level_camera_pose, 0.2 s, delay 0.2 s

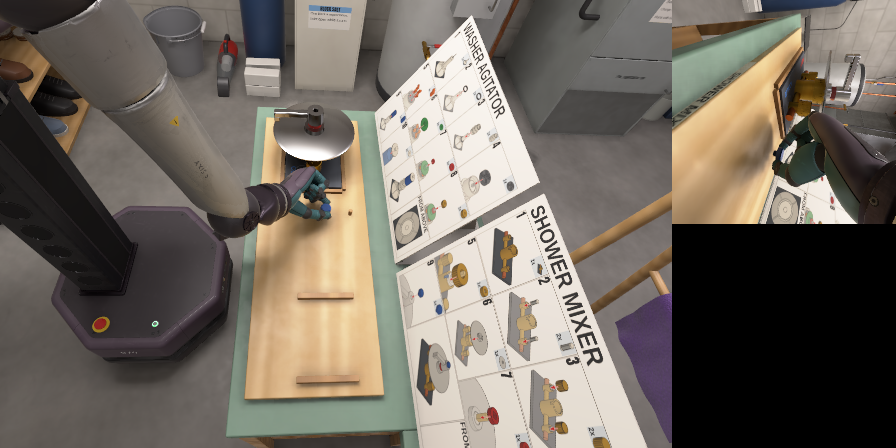R 33 633 440, 76 65 3, -4 0 100, 8, tips 15 29 124, 16 61 125, 6 45 64, -10 41 57, -22 41 52. Base. Camera 668, 7 84 53, 100 -9 0
R508658360576565503496500600008t500500500i500500500m500500500r500500500l500500500 B500500500

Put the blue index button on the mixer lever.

R506638370576565498503500600000t502513497i502489496r499500499l500501500
